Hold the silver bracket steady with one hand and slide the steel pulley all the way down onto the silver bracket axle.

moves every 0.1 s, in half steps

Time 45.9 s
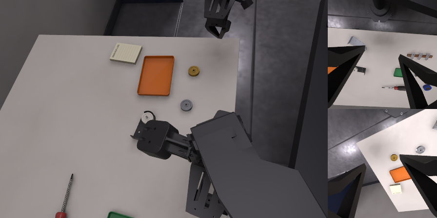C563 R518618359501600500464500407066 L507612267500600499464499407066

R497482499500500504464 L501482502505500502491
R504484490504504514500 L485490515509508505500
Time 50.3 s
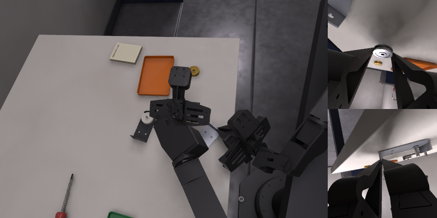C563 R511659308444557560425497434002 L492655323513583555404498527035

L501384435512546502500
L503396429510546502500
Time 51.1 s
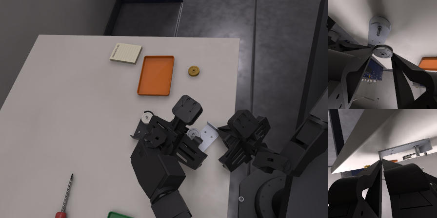C563 R511659308444557560425497434002 L497651299539583541428499569035

L509484481
L502480495
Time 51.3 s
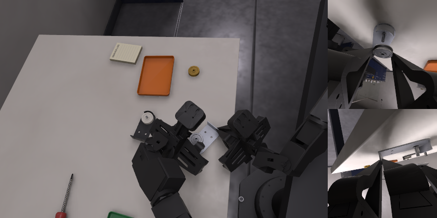C563 R511659308444557560425497434002 L498653297541583539431500572035

L496476502
L494472507508500503500
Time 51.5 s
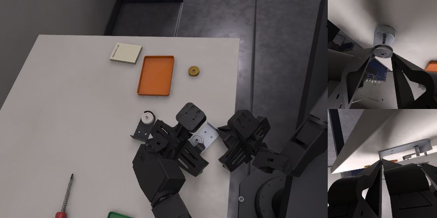C563 R511659308444557560425497434002 L498653297541582539432500573035

L494470507
hold
L496472506
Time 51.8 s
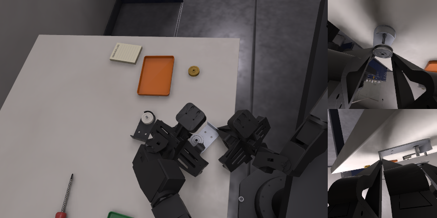C563 R511659308444557560425497434002 L498653297541582539432499573035

L496482500505500502500
L494490496503500503500
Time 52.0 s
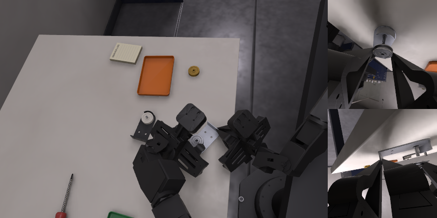C563 R511659308444557560425497434002 L498654296541582539432499573035

L494494496502500504500
L495494498
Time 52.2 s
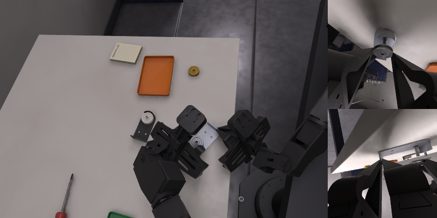C563 R511659308444557560425497434002 L498655296541583539432499573035

L495494498
L496496500
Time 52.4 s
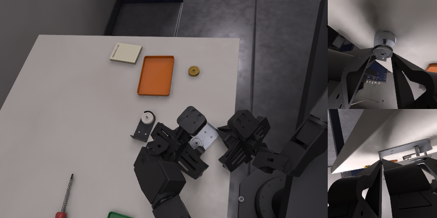C563 R511659308444557560425497434002 L498655295540583538432499573035

L496496502
L496496502503498501500
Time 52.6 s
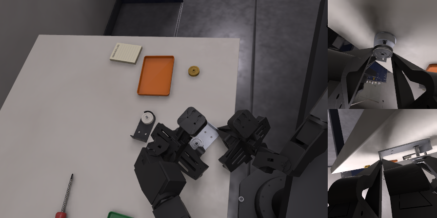C563 R511659308444557560425497434002 L498656295540583538432499573035

hold
L496496502
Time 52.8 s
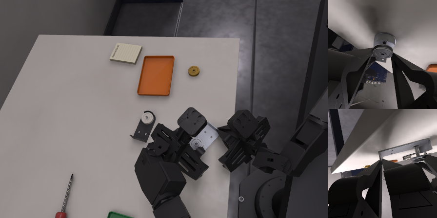C563 R511659308444557560425497434002 L497656295540583539432499573035

L497496499500498500500
L500496496499500498500
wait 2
